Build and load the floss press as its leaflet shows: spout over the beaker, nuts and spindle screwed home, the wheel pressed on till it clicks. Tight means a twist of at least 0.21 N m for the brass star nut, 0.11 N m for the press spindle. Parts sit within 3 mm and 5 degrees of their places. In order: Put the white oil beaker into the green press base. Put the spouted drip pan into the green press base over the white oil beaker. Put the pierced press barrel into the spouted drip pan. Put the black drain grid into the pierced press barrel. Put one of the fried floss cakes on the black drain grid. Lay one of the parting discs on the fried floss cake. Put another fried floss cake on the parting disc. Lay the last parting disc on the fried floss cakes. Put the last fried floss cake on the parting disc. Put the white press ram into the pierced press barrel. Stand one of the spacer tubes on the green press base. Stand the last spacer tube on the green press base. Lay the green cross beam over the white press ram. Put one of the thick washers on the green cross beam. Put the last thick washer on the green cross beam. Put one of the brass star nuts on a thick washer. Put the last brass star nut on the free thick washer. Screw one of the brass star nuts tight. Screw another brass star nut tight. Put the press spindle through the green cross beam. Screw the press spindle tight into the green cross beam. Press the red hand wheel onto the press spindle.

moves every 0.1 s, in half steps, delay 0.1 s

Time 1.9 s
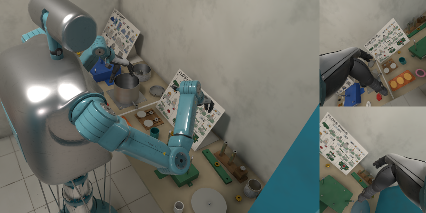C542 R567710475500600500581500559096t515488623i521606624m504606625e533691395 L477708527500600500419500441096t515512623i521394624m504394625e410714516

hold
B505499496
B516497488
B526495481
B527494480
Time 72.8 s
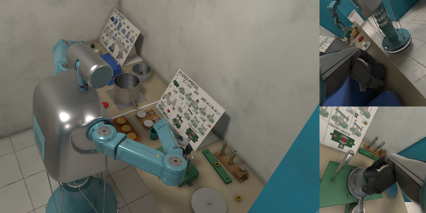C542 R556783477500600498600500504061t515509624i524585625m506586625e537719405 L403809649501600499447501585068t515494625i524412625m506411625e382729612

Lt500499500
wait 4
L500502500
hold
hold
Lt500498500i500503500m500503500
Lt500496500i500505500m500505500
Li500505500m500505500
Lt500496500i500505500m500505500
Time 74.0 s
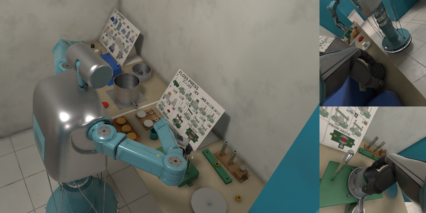C542 R556783477500600498600500504061t515509624i524585625m506586625e537719405 L403809649501600499447501585061t515493625i524416625m506416625e382729612

Lt500496500i500505500m500505500
Lt500496500i500505500m500505500
Lt500496500i500505500m500505500
Lt500500499i500501500m500505500
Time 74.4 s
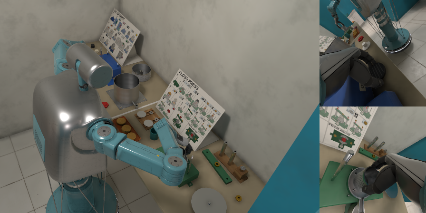C542 R556783477500600498600500504061t515509624i524585625m506586625e537719405 L403809649501600499447501585053t515490625i524422626m506422625e382729612

Li500499500m500505500
Lt500497500i500502500m500501500
Lt500494500m500500499
Lt500493500i500504499m500501499
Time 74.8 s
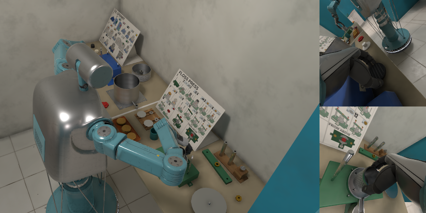C542 R556783477500600498600500504061t515509624i524585625m506586625e537719405 L403809649501600499447501585052t515491624i524423626m506424626e382729612

Lm500502499
Li500503500
hold
hold
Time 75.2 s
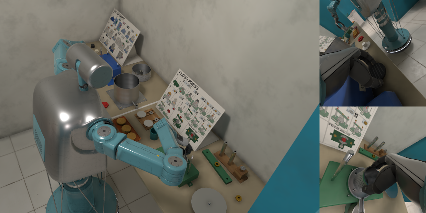C542 R556783477500600498600500504061t515509624i524585625m506586625e537719405 L403809649501600499447501585051t515490624i524423625m506424625e382729612

hold
hold
Rt502518498i499491500
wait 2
Rt500509500i499496500m500496500
Rt499500500i500500499m500500501
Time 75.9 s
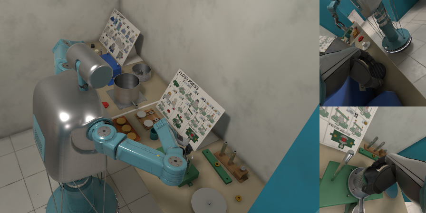C542 R556782477500600498600500504063t516508624i524585625m506587626e537719405 L403809649501600499447501585051t515490624i524423626m506424625e382729612

Rt499499500i500501500m500501500
Rt500499500i500502500m500501500
Rt500498500i500502500m500502499
Rt500498500i500503500m500503500
Rt500492500i500507500m500508500
Rm500505500
Rt500495500
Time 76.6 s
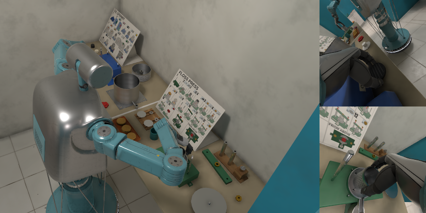C542 R556782477500600498600500504076t515502625i524592625m507593625e537719405 L403809649501600499447501585051t515490624i524423626m506424625e382729612

hold
R500492500 L501492497500496500500
R500478500 L500476491500492500500
R500456500 L504460474500486500500
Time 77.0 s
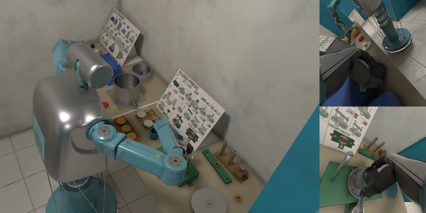C542 R556781477500600498600500504080t515499624i524594625m507594625e537719405 L403808648500600499446501584051t515490624i524423626m506424625e382729611

R500432500 L509450448500482500500
R500410500 L515444425500480500500
R500396500 L523442415500478500500
R500392500e495454498 L530440412499478498500
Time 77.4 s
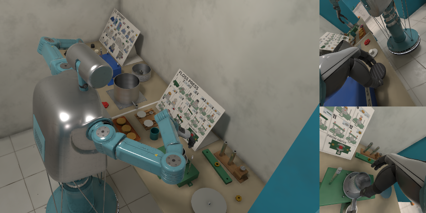C542 R556765477500600498600500504080t515499624i524594625m507594625e536715404 L405797636500600500435500576051t515490624i524423626m506424625e364722603

R500396500e495454504 L536438415499478498500
R500414500e495464504 L542436419497478499500t501495500i499503499e451492450
R500446500 L551436424497480499500
R500474500 L559436432497480499500
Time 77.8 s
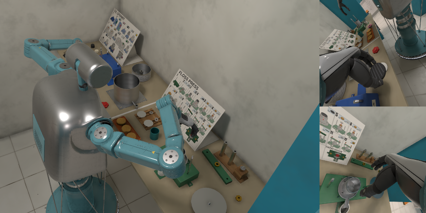C542 R556746477500600498600500504080t515499624i524594625m507594625e535706404 L413784619500600500424500565051t515490624i524423625m506424625e349719591

L564432438497478499500
R500498500 L569432449497478499500
L576434459497478499500
L583434471497480499500
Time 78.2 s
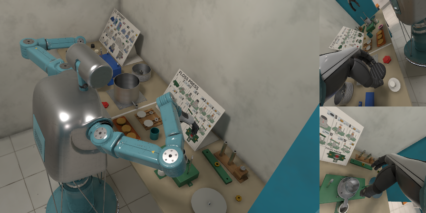C542 R555743477500600498600500504080t515499624i524594625m507594625e535705404 L427770606500600500415500552051t515490624i524423625m506424625e346717587

L588434480499480498500
L591438492499478498500
L591442503499478498500
L594444514499478498500
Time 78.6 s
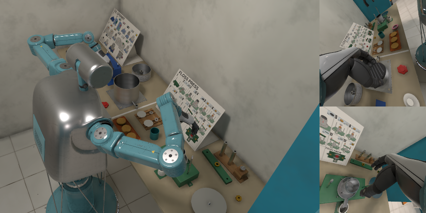C542 R556743477500600498600500504080t515499624i524594625m507594625e535705404 L443758603500600500408500540051t515490624i524423625m506424625e354717596

L594448523499478498500
L593454530499478498500
L587462537500478500500
L575474539500480500500
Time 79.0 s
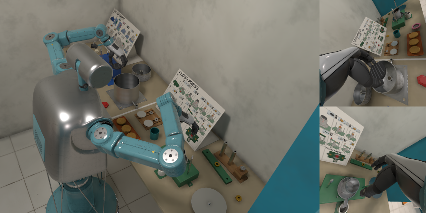C542 R556743477500600498600500504080t515499624i524594625m507594625e535705404 L463747607501600499403501525051t515490624i524423625m506424625e372718608

L556490532502484499500
L533500520502490499500
L513502509
L502500504502498499500
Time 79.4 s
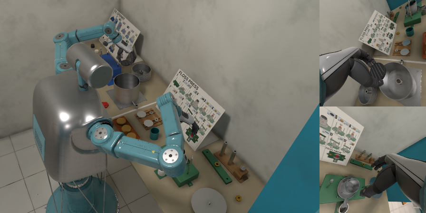C542 R556744477500600498600500504080t515499624i524594625m507594625e535705404 L476743614501600499401501513051t515490624i524423625m506424625e385719613

hold
hold
B500497500
B500489500
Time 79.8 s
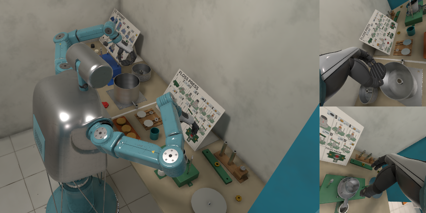C542 R556743477500600498600500504080t515499624i524594625m507594625e535705404 L476743614501600500401501513051t515490624i524423625m506424625e385719613

B500477500
B500465500
B501455500
B501448500
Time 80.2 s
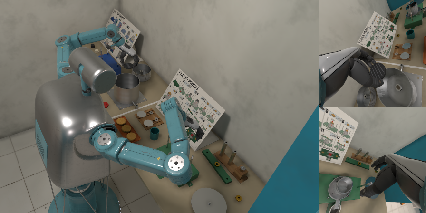C542 R562743467500600498600500504080t515499624i524594625m507594625e540705396 L482743604501600500401501513051t515490624i524423625m506424625e390719605

R502500499 L502500499 B501442501
B500438501
B500437500
B501438500
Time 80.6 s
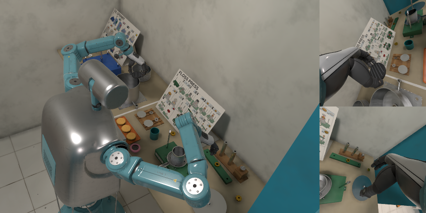C542 R574743448500600498600500504080t515499624i524594625m507594625e554705375 L495743585501600500401501513051t515490624i524423625m506424625e403719584

B501442500
Lt499495500m500502500 B501448500
B500456500
B500465501
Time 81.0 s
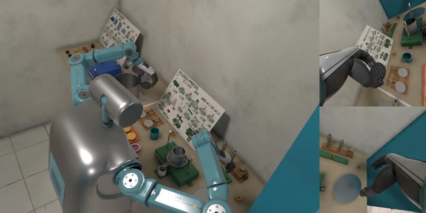C542 R590743424500600498600500504080t515499624i524594625m507594625e568705353 L511743561501600500401501513051t515490624i524423625m506424625e418719562

B500475501
B500487500
hold
hold
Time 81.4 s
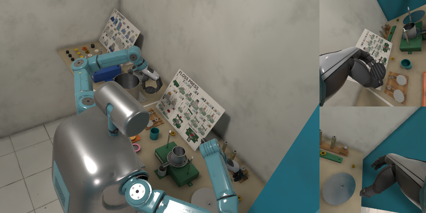C542 R595744416500600498600500504080t515499624i524594625m507594625e575705343 L515743553501600500401501512051t514490624i524423625m506424625e424719552

hold
hold
hold
hold
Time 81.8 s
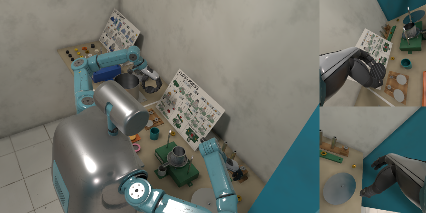C542 R595743417500600498600500504080t515499624i524594625m507594625e574705344 L515743553501600500401501513051t514490624i524423625m506424625e424719552

hold
L508502483
L519504465500498500500t501495500
L531508442500496500500
L541510425500494500500
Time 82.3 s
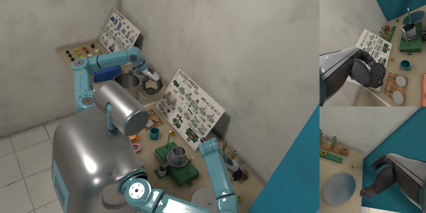C542 R595743417500600498600500504080t515499624i524594625m507594625e574705344 L517744550501600500401501512051t514490624i524423625m506424625e425719553

L546512413500494500500
L550512407500496500500
L551514404499496498500
L551516404499496498500e579498504
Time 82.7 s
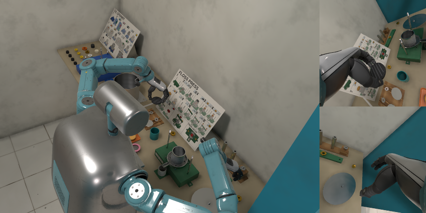C542 R595743417500600498600500504080t515499624i524594625m507594625e574705344 L526746532500600500400500508051t515490624i524423625m506424625e436720555

L551516404499496498500
L551518404500494500500
L551520404500494500500
L549524405499496498500
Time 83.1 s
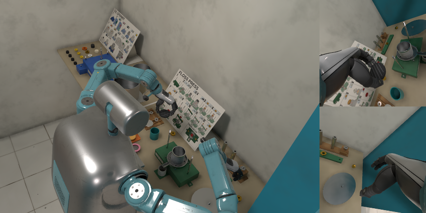C542 R595743417500600498600500504080t515499624i524594625m507594625e574705344 L537750512501600500400501504051t515490624i524423625m506424625e455720554

L548526408499496498500
L548532408500494500500e599506462
L547540411500494500500e594510455
L543548417499496498500e582520452
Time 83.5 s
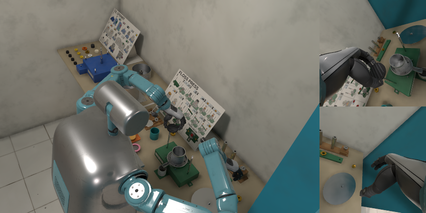C542 R595743417500600498600500504080t515499624i524594625m507594625e574705344 L546755494501600500400501501051t515490624i524423625m506424625e477722548

L535554436499496498500
L524552456499496498500
L512542477499496498500
L503528492
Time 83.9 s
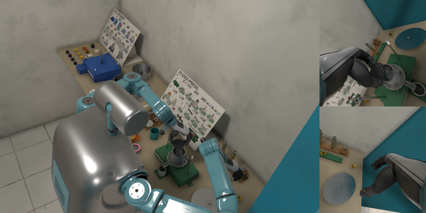C542 R595743417500600498600500504080t515499624i524594625m507594625e574705344 L554765478501600500400501497051t515490624i524423625m506424625e490727539

L500514500500498500500
L500504500
hold
hold
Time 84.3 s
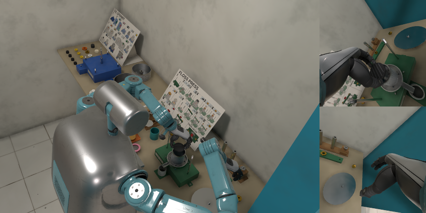C542 R595743417500600498600500504080t515499624i524594625m507594625e574705344 L555770476501600500400501495051t515490624i524423625m506424625e491730538

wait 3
L505506502
L508512503
L507522501
L504528500
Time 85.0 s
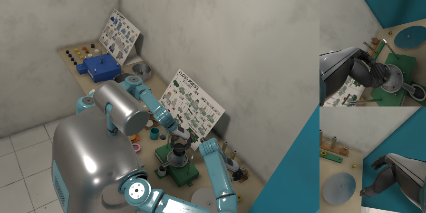C542 R595743417500600498600500504080t515499624i524594625m507594625e574705344 L556771477501600500400501495051t515490624i524423625m506424625e491730538

L500524500
L500516500
L500508500
hold
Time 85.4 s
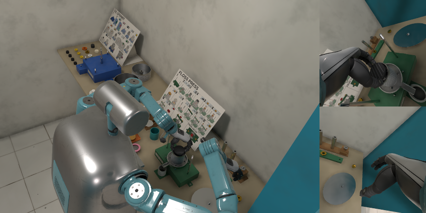C542 R595743417500600498600500504080t515499624i524594625m507594625e574705344 L557776477501600500400501495051t515490624i524423625m506424625e491733537

hold
Lt501496500i500502500
Lt500499500i500501500m500501500
Lt500501500i500499500m500499500
Lt500501500i500499500m500498500
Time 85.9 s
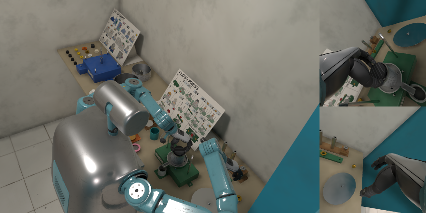C542 R595743417500600498600500504080t515499624i524594625m507594625e574705344 L557777477501600500400501495052t515491624i524423625m506424625e491733537

Lt500502500i500498500m500498500
Lt500503500i500497500m500497500
Lt500505500i500492500m500492500
Lt500506500i500490500m500489500
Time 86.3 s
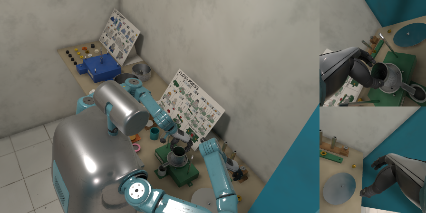C542 R595743417500600498600500504080t515499624i524594625m507594625e574705344 L557777477501600500400501495056t515492624i524421625m506422625e491733537

Lt500503500
Lt501500500
L500498500t500499500
L500486500500502500500
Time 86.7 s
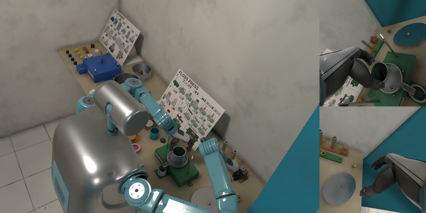C542 R595743417500600498600500504080t515499624i524594625m507594625e574705344 L557777477501600500400501495071t515497624i524411625m506411625e491733537

L499470503500504500500
L495448513500506500500
L488436527500506500500e479456522
L473444552500506500500
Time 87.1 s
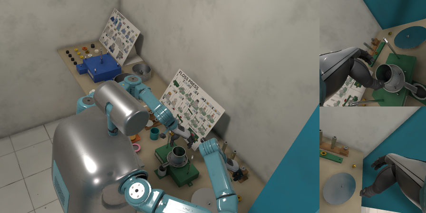C542 R595743417500600498600500504080t515499624i524594625m507594625e574705344 L556768479502600500400502499070t515496624i524411625m506411625e490730538

L460464573498506501500
L448492583499506503500
L439516583501508502500
L434532576501508502500
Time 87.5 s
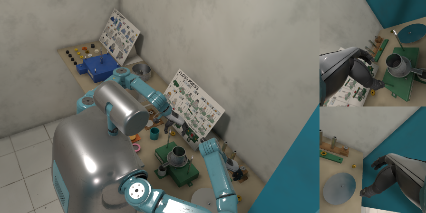C542 R595743417500600498600500504080t515499624i524594625m507594625e574705344 L547763494501600500400501503070t515496624i524411625m506411625e476725548

L430540569501506502500
L427546562500506500500
L426552555500508500500e385502508
L423554548499508503500
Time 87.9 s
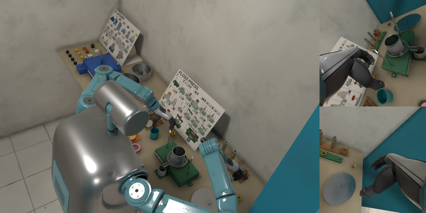C542 R595743417500600498600500504080t515499624i524594625m507594625e574705344 L532772508501600500400501509070t515496624i524411625m506411625e452729554

L420554543499506503500
L418556537501506502500
L416558532500506500500
L413558526500506500500
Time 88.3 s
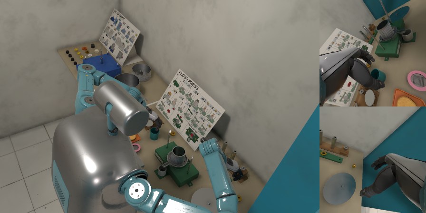C542 R595743417500600498600500504080t515499624i524594625m507594625e574705344 L515784517501600500401501514070t515496624i524411625m506411625e428728553

L414556519501506502500
L422548511499508503500
L435540507498508501500
L453528504500506500500
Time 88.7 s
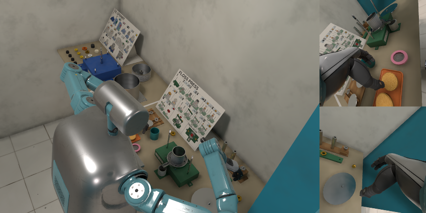C542 R595743417500600498600500504080t515499624i524594625m507594625e574705344 L499794521500600500402500518070t515496624i524411625m506411625e410723547

L471518500
L487508499
hold
hold
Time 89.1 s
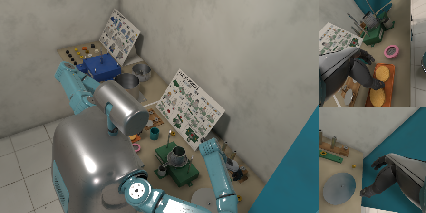C542 R595743417500600498600500504080t515499624i524594625m507594625e574705344 L492798521500600500402500521070t515496624i524411625m506411625e405721544

hold
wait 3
L499510498500502500500
L500522496
L501536497
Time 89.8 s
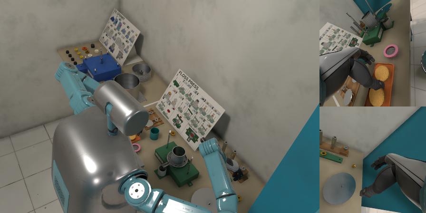C542 R595743417500600498600500504080t515499624i524594625m507594625e574704344 L492799521500600500402500522070t515496624i524411625m506411625e405721544

L500540500
L500534500501500502500
L500520500
hold
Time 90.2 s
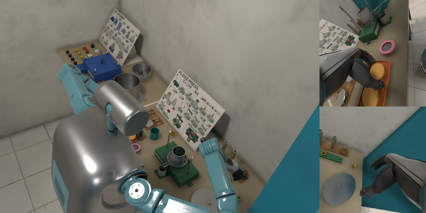C542 R595743417500600498600500504080t515499624i524594625m507594625e574705344 L492807521500600500402500522070t515496624i524411625m506411625e408724546

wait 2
Lt500494500i500506500m500505500
hold
Li500506500m500505500
Lt500495500i500505500m500505500
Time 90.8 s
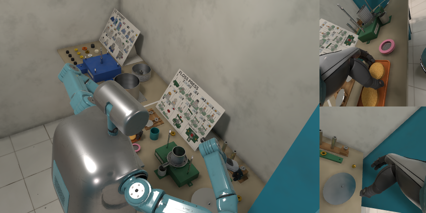C542 R595743417500600498600500504080t515499624i524594625m507594625e574704344 L492807521500600500402499522062t515492624i524415625m506414625e408724546

Lt500495500i500505500m500505500
Li500505500m500505500
Lt500501500i500501500m500505500
Lt500499500m500501500
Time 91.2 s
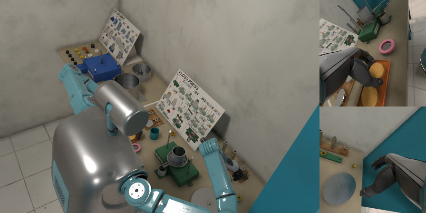C542 R595743417500600498600500504080t515499624i524594625m507594625e574704344 L492807521499600500402499522054t515488624i524420625m506419625e408724546

Lt500494500i500502500m500501500
Lt501489499i500504500m500502499
Lt501488499i499505500m500504499
hold
L500494500t500489499i499507499m500507499
L500482500
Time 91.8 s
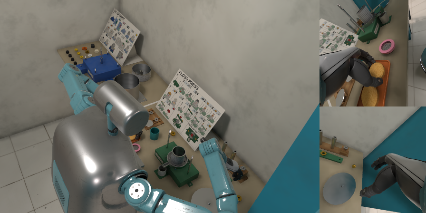C542 R595743417500600498600500504080t515499624i524594625m507594625e574704344 L492807521499600500402499522051t515487624i524420626m506420625e408724546

L509464500m500506499
L524448500500498500500
L543434498500496500500
L559426495500494500500
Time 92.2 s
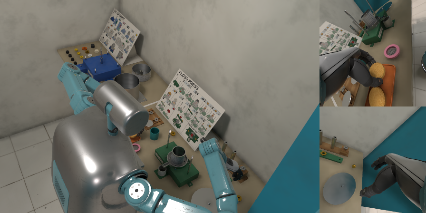C542 R595743417500600498600500504080t515499624i524594625m507594625e574704344 L495798521499600500402499521051t515487624i524421625m506421625e408723546

L570424490500494500500
L575426486500494500500
L575426481500494500500e577510529
L573426476499494498500e586500525
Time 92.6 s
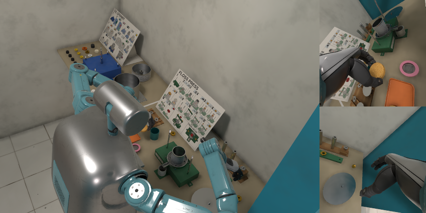C542 R595743417500600498600500504080t515499624i524594625m507594625e574704344 L510782518499600500401499516051t515487624i524421625m506421625e418726550

L571426472499494498500
L571428468500494500500
L570430462500494500500
L571432457502494499500
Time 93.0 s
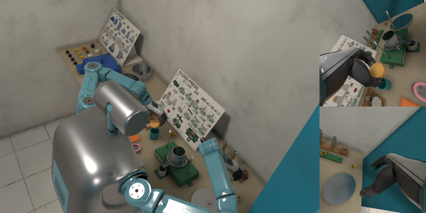C542 R595743417500600498600500504080t515499624i524594625m507594625e574705344 L525767512499600500401499512051t515487624i524421625m506421625e438725555

L568434452502494499500
L567438445499494498500
L566444437499494498500e605464475
L563452430500494500500
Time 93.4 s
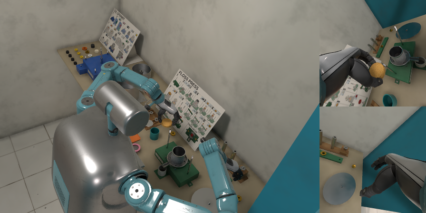C542 R595743417500600498600500504080t515499624i524594625m507594625e574705344 L540753501500600500400500507051t515487624i524421625m506421625e461721553

L559472423500494500500
L557498417499494498500
L545532425499494498500
L529566438502494499500
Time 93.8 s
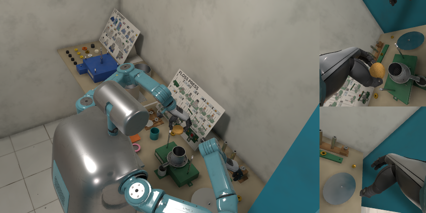C542 R595743417500600498600500504080t515499624i524594625m507594625e574705344 L552749484499600500400499503051t515487624i524421625m506421625e483716544

L517580459501494497500e535536475
L508578479499494498500e515536489
L502560490499494498500
L500540496500494500500
